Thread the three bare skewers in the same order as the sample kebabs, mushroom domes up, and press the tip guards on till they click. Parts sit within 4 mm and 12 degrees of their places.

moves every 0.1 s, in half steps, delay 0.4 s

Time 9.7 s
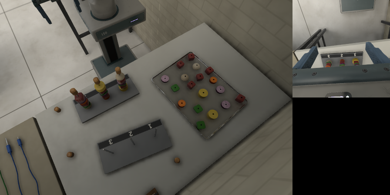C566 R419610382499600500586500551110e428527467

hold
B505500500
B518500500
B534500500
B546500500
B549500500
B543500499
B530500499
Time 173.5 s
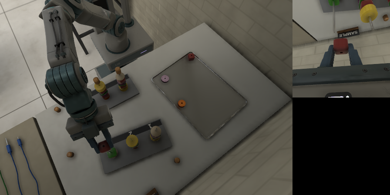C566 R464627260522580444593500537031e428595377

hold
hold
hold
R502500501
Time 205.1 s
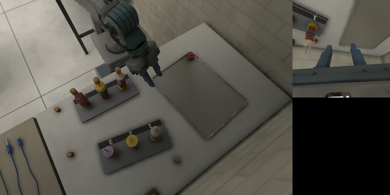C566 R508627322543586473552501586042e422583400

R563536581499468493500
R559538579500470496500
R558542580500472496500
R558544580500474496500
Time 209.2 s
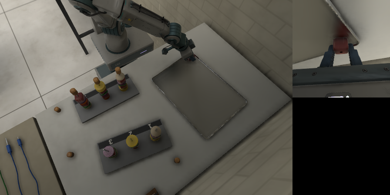C566 R561675383559580510482500598031e447588382

R443458425500514500500e436512503
R440460423500518500500e440506513
R439462420500522500500e447500521
R441466421500524500500
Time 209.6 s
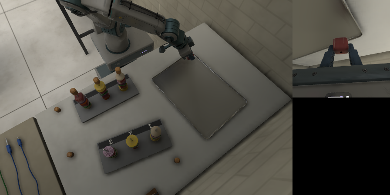C566 R555664375559580510483500599031e437589382

R441468421500528500500
R439468420500530500500
R439468420500530500500
R438470418500532500500
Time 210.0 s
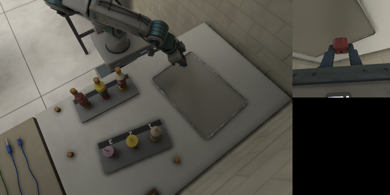C566 R541655359560580503496500600031e424591384

R438470418499534502500
R437470419499534502500
R438472418498536499500
R437472417498536499500
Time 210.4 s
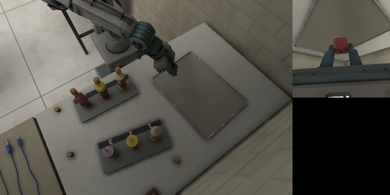C566 R528648342559580490517499598031e417589391

R437472419500536500500
R438474418500536500500
R437476417499534502500
R436476418499534502500e516498493
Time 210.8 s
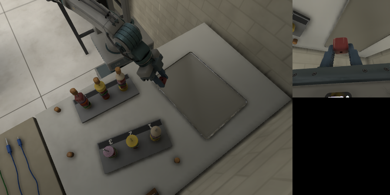C566 R514642324555580475542500591031e417586397

R436478418498534499500
R434480417498532499500
R436480418500532500500
R437480417499530502500
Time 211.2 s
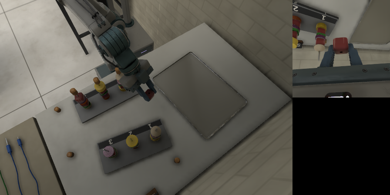C566 R500636306546580462564500577031e420584399

R437484417499528502500
R435486416498524499500e504528452
R436488418498522499500e500534447
R435492420500520500500
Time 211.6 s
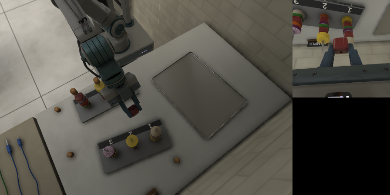C566 R486632288536580452581499559031e423585394

R448496432499514502500
R464500450
R479498472498504499500
R490500490498502499500
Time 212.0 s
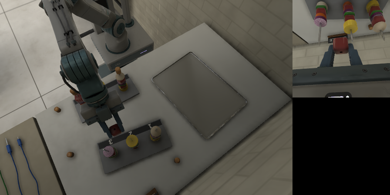C566 R471629271526580446590500543031e424591384

R498498499
hold
hold
R501512498
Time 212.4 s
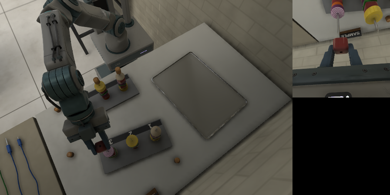C566 R462629259522580444593500536031e425597376

R502522497
R500526496
R499522497
R500522500
